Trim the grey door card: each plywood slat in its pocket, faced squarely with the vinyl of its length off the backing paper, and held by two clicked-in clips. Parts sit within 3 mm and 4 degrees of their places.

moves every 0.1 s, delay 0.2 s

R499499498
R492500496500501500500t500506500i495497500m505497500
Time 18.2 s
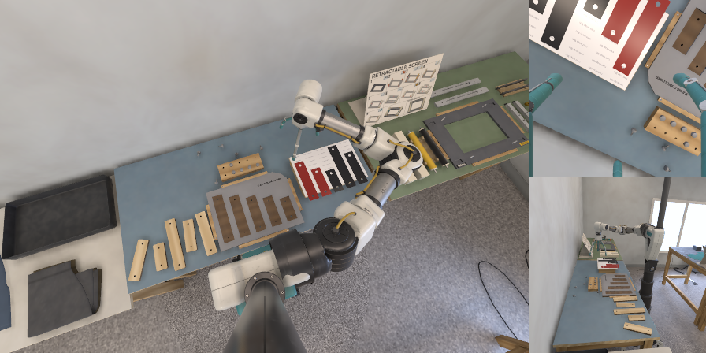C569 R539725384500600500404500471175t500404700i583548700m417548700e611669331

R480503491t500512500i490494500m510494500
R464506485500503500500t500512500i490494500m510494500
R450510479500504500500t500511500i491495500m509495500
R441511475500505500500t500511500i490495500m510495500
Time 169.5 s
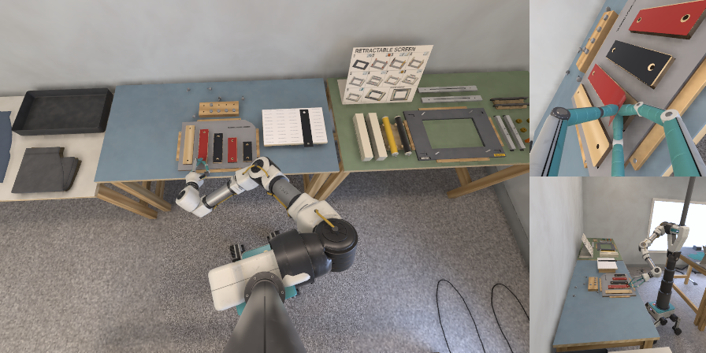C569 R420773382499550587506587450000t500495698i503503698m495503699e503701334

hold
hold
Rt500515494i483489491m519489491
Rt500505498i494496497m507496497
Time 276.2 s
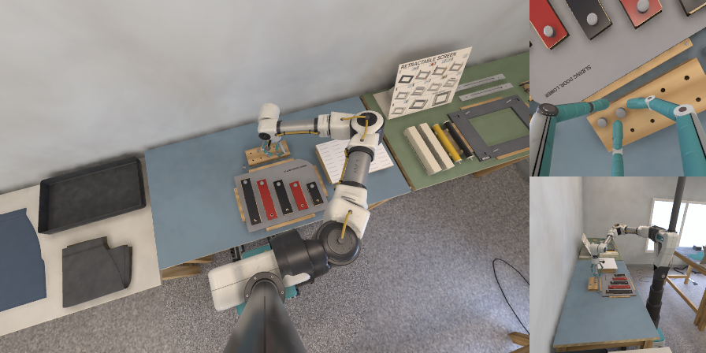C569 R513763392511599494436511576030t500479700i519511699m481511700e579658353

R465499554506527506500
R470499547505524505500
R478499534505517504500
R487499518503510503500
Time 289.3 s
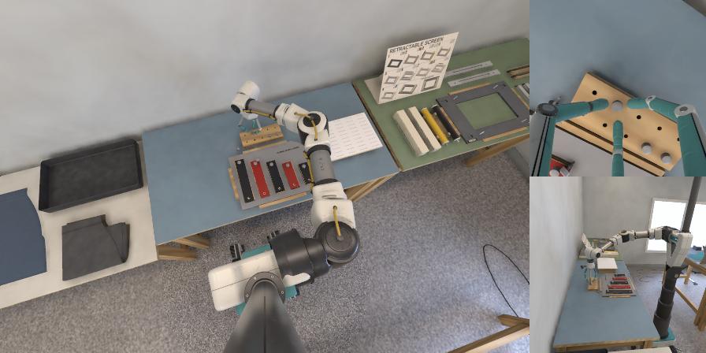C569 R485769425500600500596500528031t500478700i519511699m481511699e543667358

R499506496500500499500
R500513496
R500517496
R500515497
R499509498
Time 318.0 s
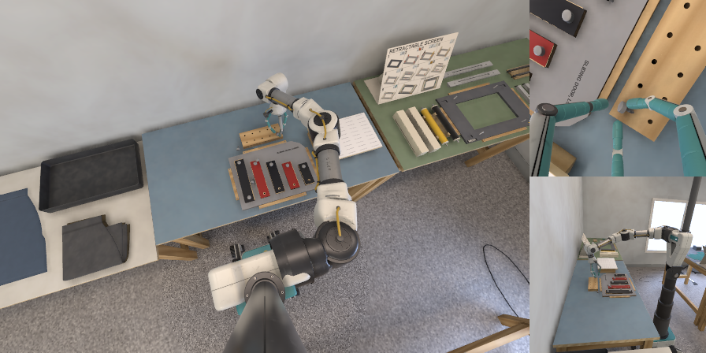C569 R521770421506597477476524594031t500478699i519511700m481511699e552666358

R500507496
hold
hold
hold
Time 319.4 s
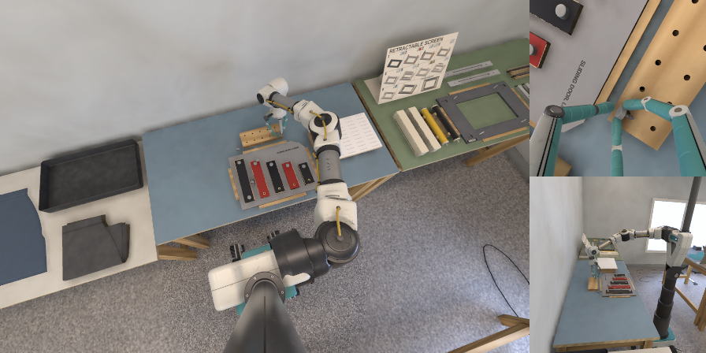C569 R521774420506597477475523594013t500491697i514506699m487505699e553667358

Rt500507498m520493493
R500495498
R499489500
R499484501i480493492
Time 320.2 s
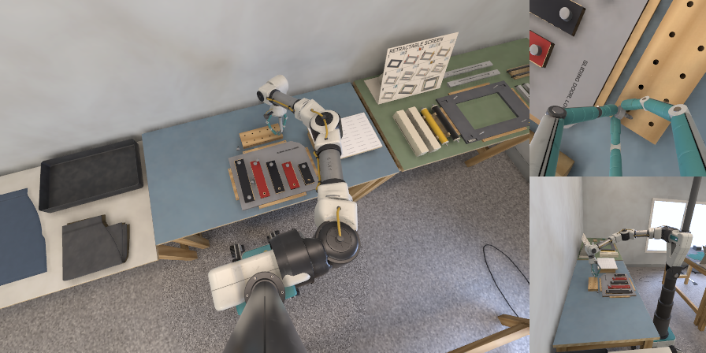C569 R521769421506597478475523594009t500494696i513505698m487503698e554664358

R499497498
hold
hold
R502495492499495496500
R506493483498488491500i479493492
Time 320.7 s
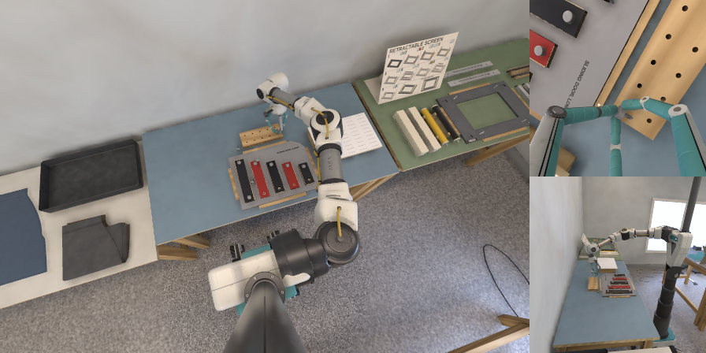C569 R521768421506597477475523594009t500494696i514505698m488503698e553664358

R513493468495480486500m521494492e503490501
R520495454493475482500e507488502
R525498444491472479500e510489500
R527500440490471478500e508492500
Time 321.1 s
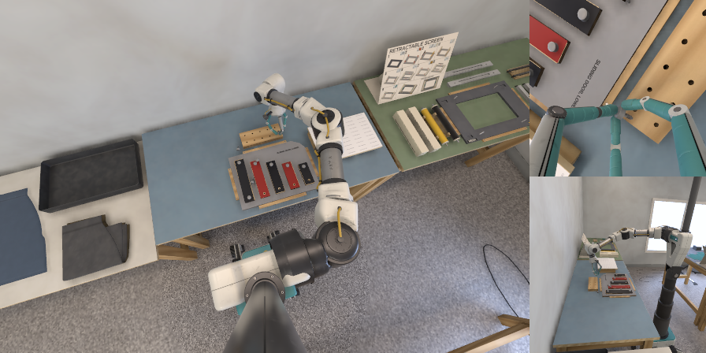C569 R524766415519595476465529589009t500494696i513505698m488503698e555660359

R528501438489471478500e505494500
R528501438489471478500e503496500
R529502439486473478500i479494493e498503500
R529502439482475477500e491508500
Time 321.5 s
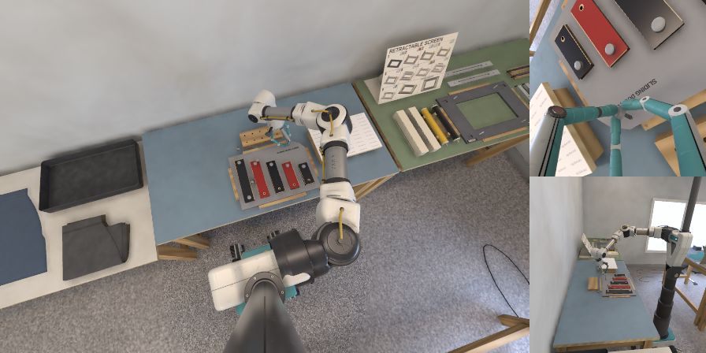C569 R535766396549584478447549570009t500494696i513505698m488503698e559657359

R529503440480478477500e484513501
R528503439479479476500i479493492m521495492e482517500
R529503438478479476500e480521500
R529504439479479477500m522495492e480523499
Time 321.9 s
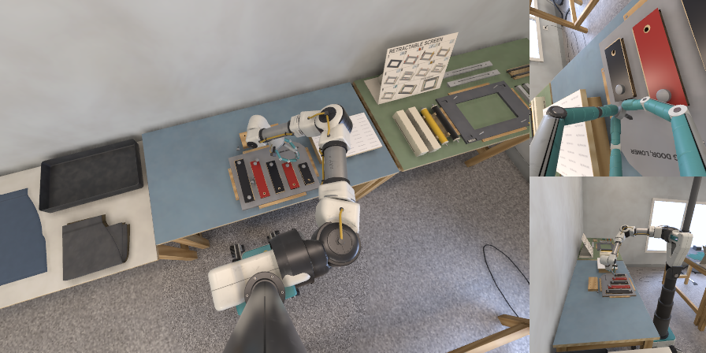C569 R546766376574565481446573542009t500494696i513506698m488503698e555660359

R524509449481482480500e481529497
R518512461485486483500e480529496
R511511477490492489500e486524496
R505506488
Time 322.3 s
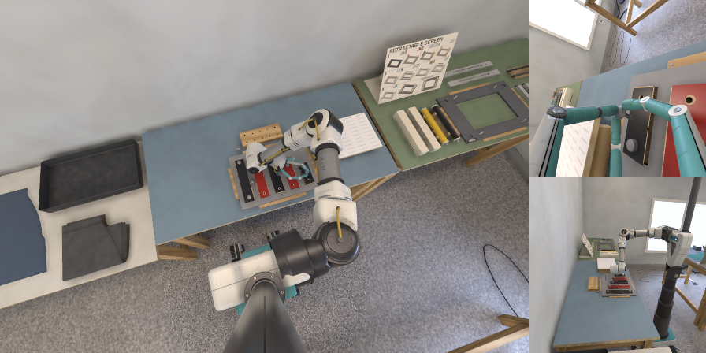C569 R557766359591540488461591511009t500495696i513506698m488504698e549668359

Ri478493492
hold
hold
hold
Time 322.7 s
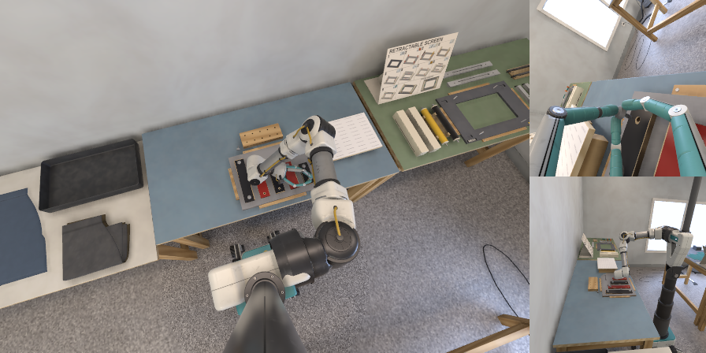C569 R559768355594533491467594503009t500495696i513506698m488504698e547671358

hold
Rm522495492
R499499499
hold
R499500499t500505498
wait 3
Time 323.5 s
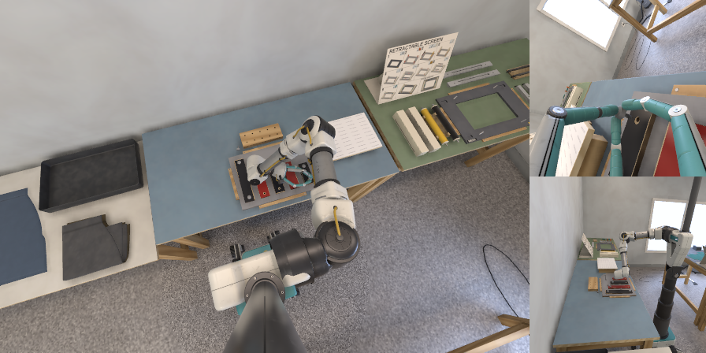C569 R559769355594533490467594503009t500495696i513506698m488504698e547671358

R499502499498500500500m523496492
R499506499497500500500
R500507499497500500500
R501505500
R502503500
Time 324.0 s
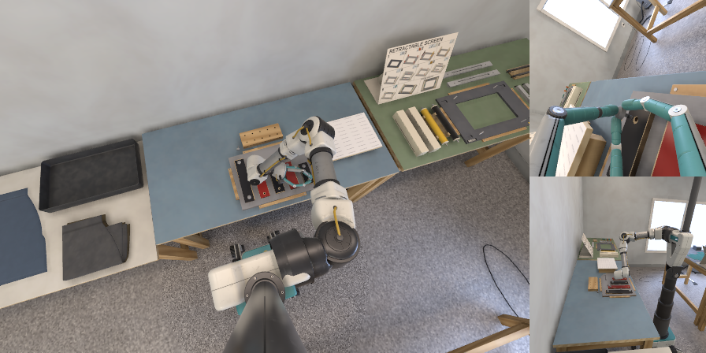C569 R559770355594533490467594501009t500495696i514505699m488505698e546673358

R503502500
R502503499i477494491
R500503499
R499504499
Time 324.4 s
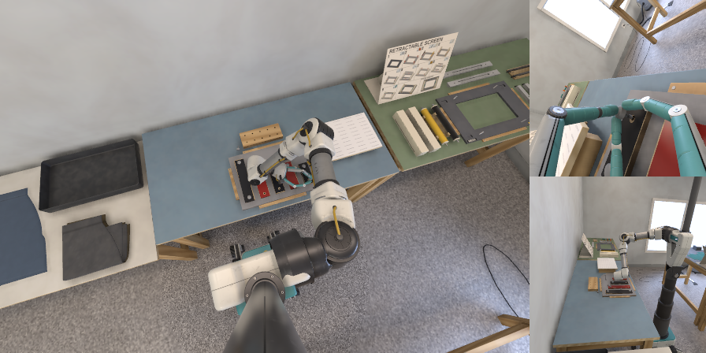C569 R560772355594533489467594500009t500495696i514505699m488505698e547674357

R498503499i478494492
R499502499
Ri477494492
hold
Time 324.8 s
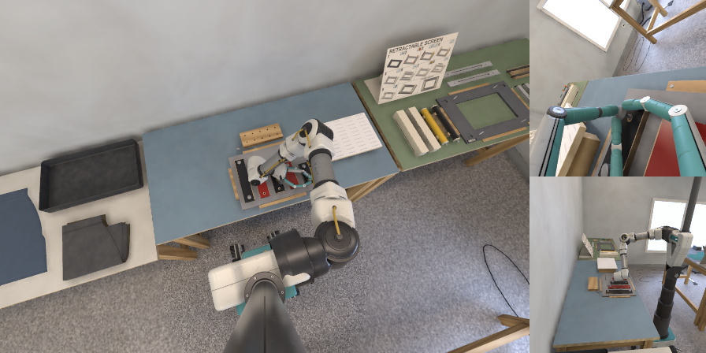C569 R560773355594533489467594500009t500495696i514506699m488505698e546675357

hold
Rt500503499i482496494m517496494
R499498499t500501499i494498498m506499498
R499497499t500499500i501500500m499500500
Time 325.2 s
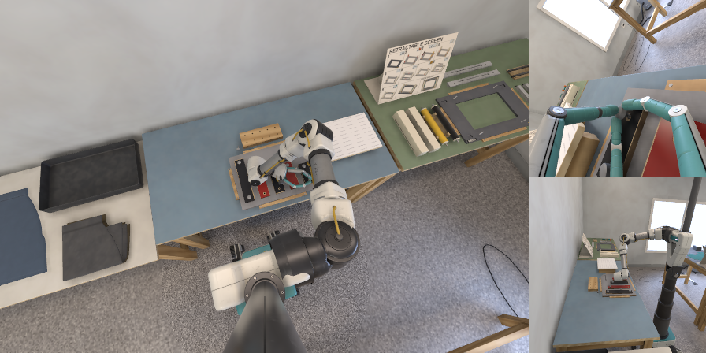C569 R560773355594533489467594500009t500495696i514506699m488505698e546675357

Rt500499500i501501500m499501500
R500497498t500498500i501501500m499501500
R500496498500500501500t500497500i501501500m499501500
R501490499501500509500t500492501i504503500m496503500
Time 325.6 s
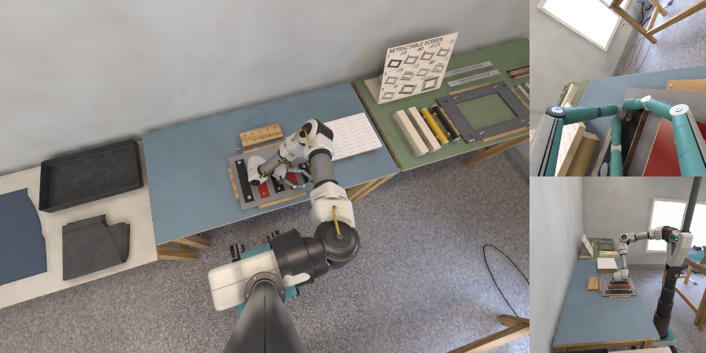C569 R560773355594533489467594500014t500493696i516507699m485506699e546675357

R502484499502501519500t500490502i504504500m496504500
R503482499504501528500t500490503m497504501
R504485498504501533500i500501500
R504489497504501535500t500496501e591467481
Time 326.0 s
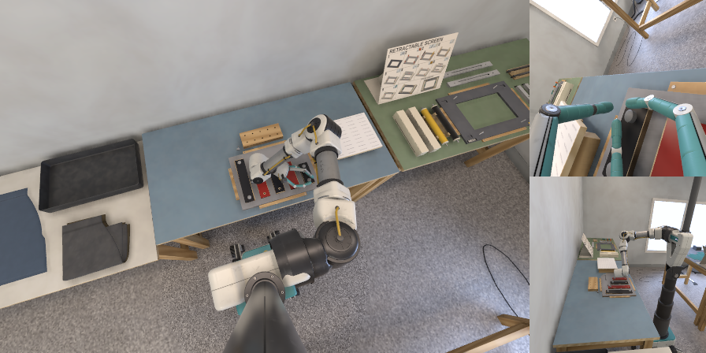C569 R560770355585552490448585503029t500481699i520511699m481510699e558666358

R504491497504501536500i499500500e600483467
R505492497505501536500e606497452
R506492498505501535500e604504440
R506492499505501531500e586504440
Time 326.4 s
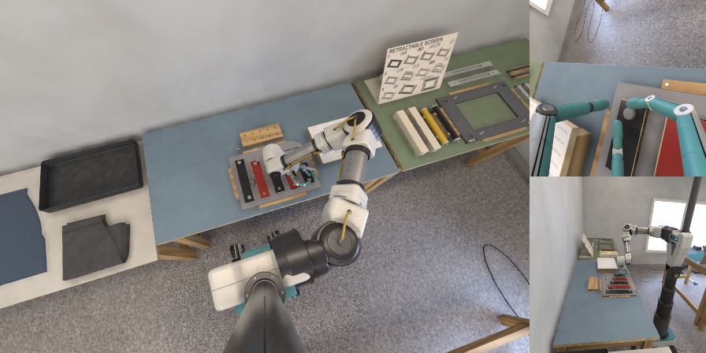C569 R560770355560579492421561507030t500479699i519511699m481510700e589658349

R505493499504501525500
R502495500503500516500
hold
hold
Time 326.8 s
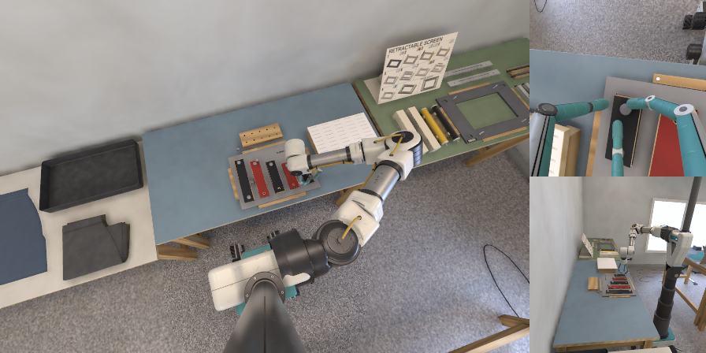C569 R558769356532595497406532510030t500479699i519511699m481510700e611658332

hold
hold
hold
R500500498t500504501i497498501m505498500
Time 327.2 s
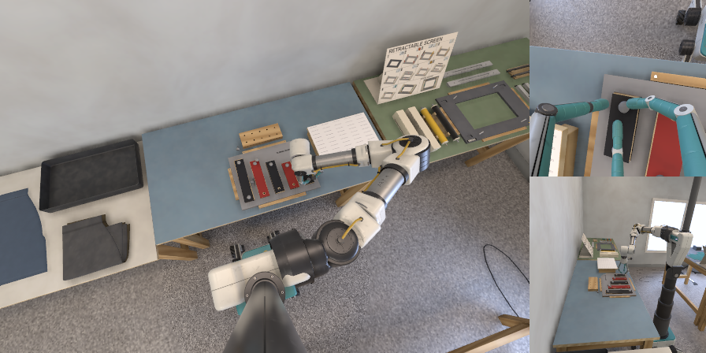C569 R558769355531595497405531510030t500479699i519511699m481510700e613658331

R499502498
R499503498t500504500i496498500m505497500
R499504499t500506500i495497500m505497500
R500504499t500506500i495497500m504497500
R500504499t500505500i495498500m505497500
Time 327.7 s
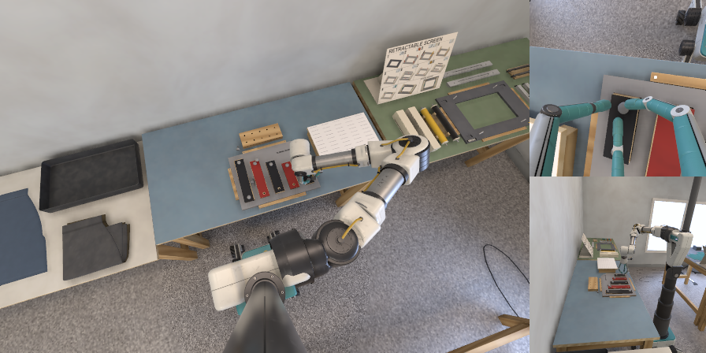C569 R558770355531595497405531510021t500483700i515509700m486508700e613659331

R500504499t500506500i495497500m505497500
R499504499t500506500i495497500m505497500
R499508499t500506500i495497500m505497500
R499511498t500505500i495497500m505497500
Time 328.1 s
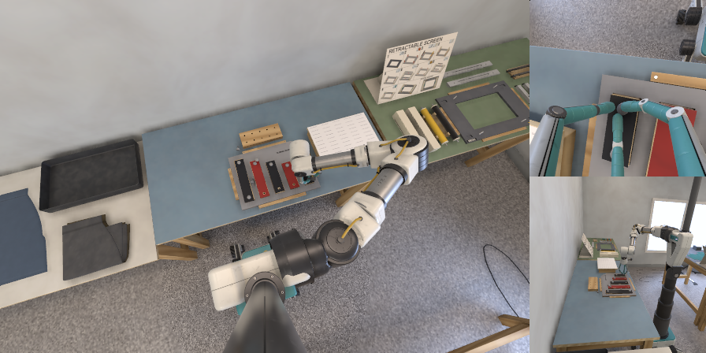C569 R559772355531595497405531510006t500491700i509505700m493504700e612659331

R500515498t500502499i498500499m502500499
R501519497t500507497i494499498m507498498
R503518498t500508497i493500499
hold
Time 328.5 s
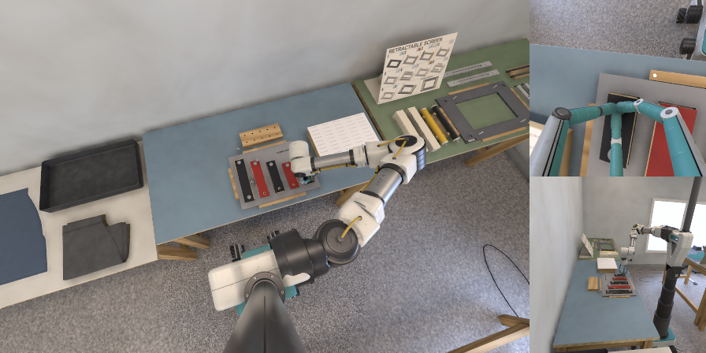C569 R558774357531595497405531510001t500492701i507499698m495499698e612661333

R505515497t500518493i482497495m518496495
Rt500528488i471491488m529490488
Rt500532485i466488484m534487484
Rt500528488i472491488m528490488
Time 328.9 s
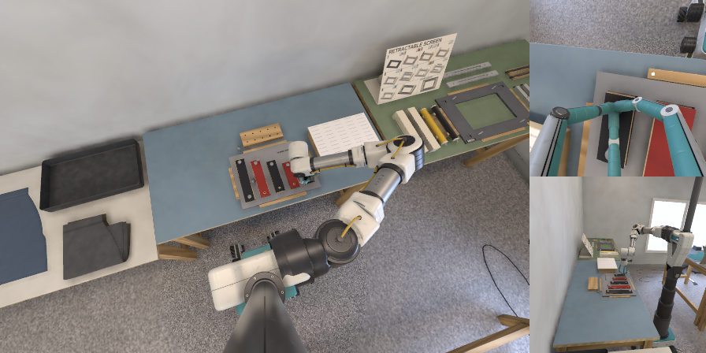C568 R559774358531595498406531510001t500491700i505496696m496496696e613661334

R505511496t500524490i477492491m524492491
R505504496t500509495i491501498m509500498
R502494498499503501500t500493499i508510503m492510503
R497481501498509502500t500487500i514514504m485513504
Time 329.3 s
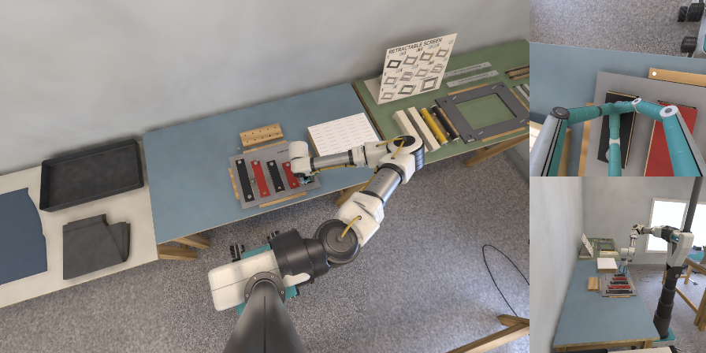C568 R559774357531595498406531510000t500492700i504497696m496497696e613661334

R485475507498517502500m483514504e494488507
R470478515497526502500i510507502e479490520
R458487521495532501500t500498500i503502500m497502500e468493529
R451494525494536501500m501499500e462499531
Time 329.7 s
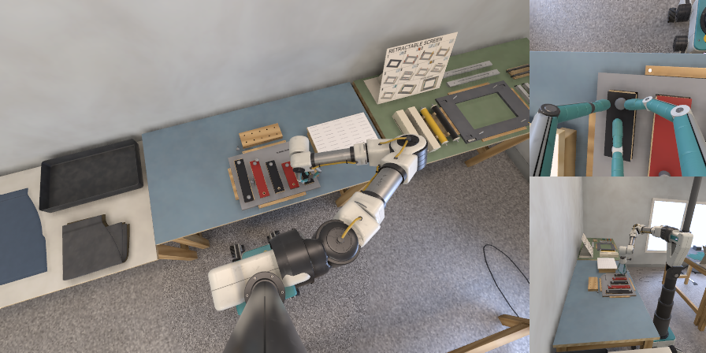C569 R554769358528596491408529524030t500479700i518510700m480512700e609658334

R450497526493538502500e461501529
R450498526494538502500e462506525
R451498526494538501500e463508522
R451499526493537500500e461509521
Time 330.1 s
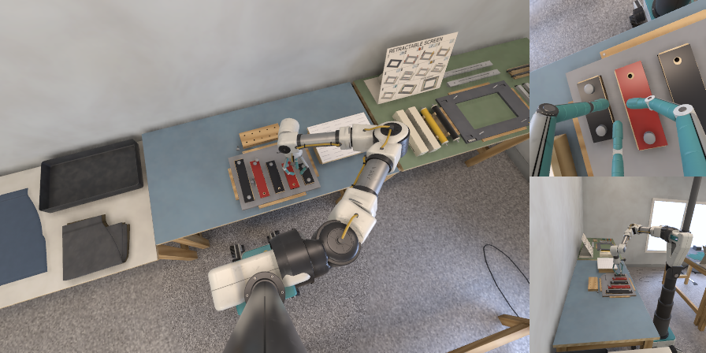C569 R538767365519595474425531558030t500479700i519511699m481511700e596658344

R451500526492537498500e458510520
R450500527490536496500e450512521
R450500526488535494500
R450500526487535493500
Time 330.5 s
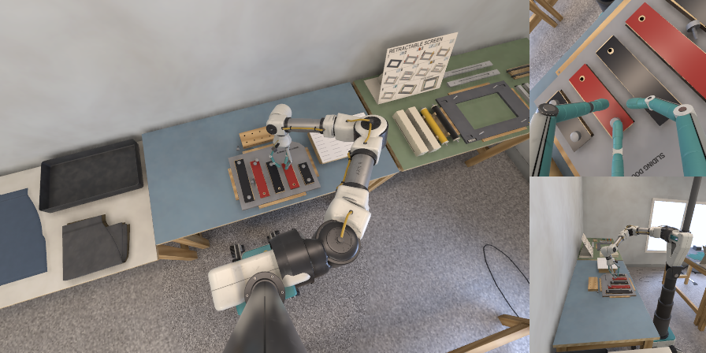C569 R522768374506591459456539581030t500479700i519511699m481511700e582661352

R451499526487535492500
R452500525486535492500
R455500524487532492500
R461500520489528493500
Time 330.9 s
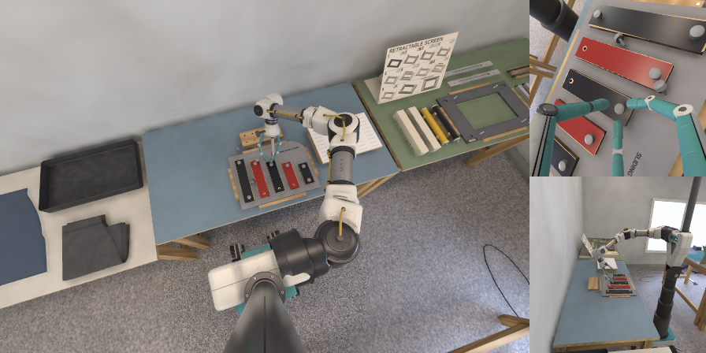C569 R505767382495583445494555583030t500479700i519511699m481511700e562667357

R471500514493520495500
R484499506496512497500
hold
hold
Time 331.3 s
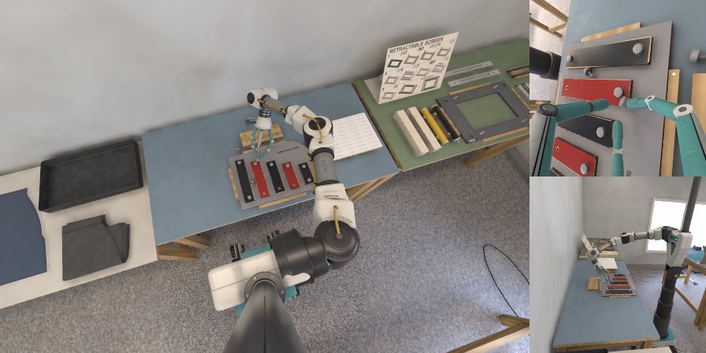C569 R494767387484578439519563575030t500479700i519511699m481511700e546673357

hold
hold
R498503494502496500500
R497508490503493500500e495500500
R496511487503492499500e495501499
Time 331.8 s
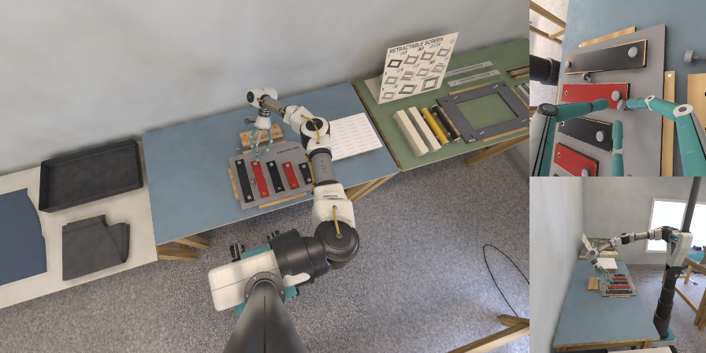C569 R494767387484578439520563575030t500479700i519511699m481511700e546673357

R496511488503494499500
R497511489
R498510490
hold
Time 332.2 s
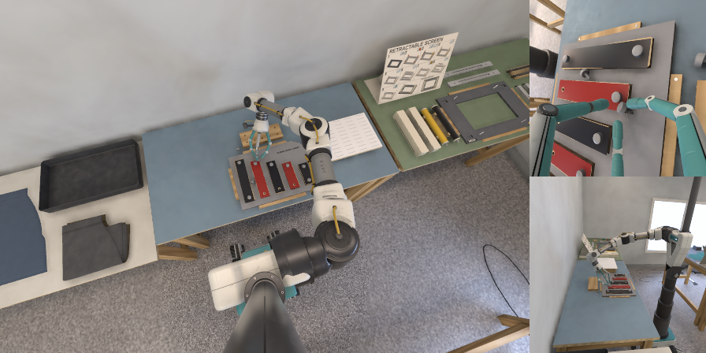C569 R493771384489579440515561578030t500479700i519511699m481511700e546673357

hold
hold
hold
Rt500505500i496498500m505497500
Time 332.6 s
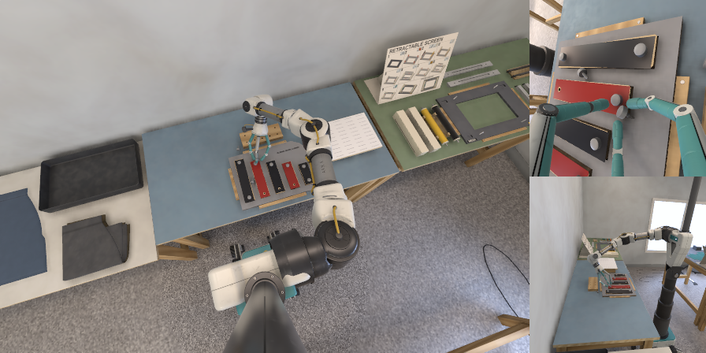C569 R492774383490580440514560578030t500479700i519511699m481511700e546674357

hold
Rt500505500i496498500m505497500
Rt500505500i496498500m505497500
Ri496497500
Rt500502499i497498499m504498498
